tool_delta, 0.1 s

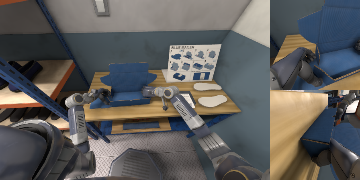R 95 568 449, 1 72 70, -100 7 -6, 6, tips 13 36 124, 21 57 124, 4 57 125, -13 56 121, -28 56 110. L -188 553 391, 59 80 8, 12 1 -99, 68, tips 13 3 122, 21 -81 126, 4 -78 126, -13 -78 121, -27 -80 109. Base. Camera 590, 0 77 64, 100 0 0

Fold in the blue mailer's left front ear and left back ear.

R507502510499495499494t503512496i500498499m500497499r500498499l500500500 L514493514498497501496t504499500i500505500m500500500r500500501 B500500500
